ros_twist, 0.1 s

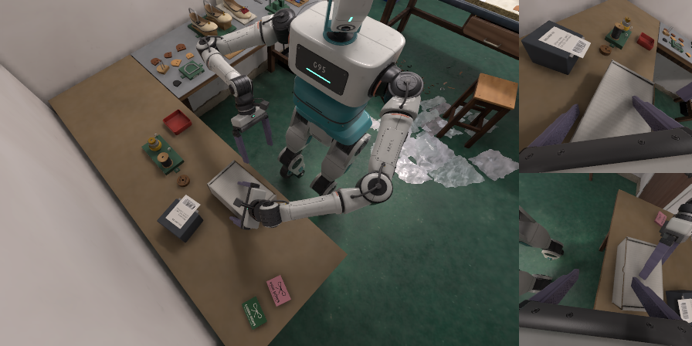R 393 -51 141, 17 43 -89, 98 4 21, 124. L 578 21 71, 3 -68 -73, -79 -47 40, 125. Base. Camera 738 379 990, -29 -37 -88, -72 69 -5

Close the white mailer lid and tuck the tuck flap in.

right_twist: {linear: {x: 0.166, y: -0.042, z: 0.031}, angular: {x: -0.22, y: -0.43, z: -0.04}}
right_gripper: {position: 0.084}
left_twist: {linear: {x: 0.021, y: 0.069, z: 0.136}, angular: {x: 0.05, y: -0.06, z: -0.02}}
left_gripper: {position: 0.125}
cmd_vel: {linear: {x: 0.000, y: 0.000}, angular: {z: 0.00}}
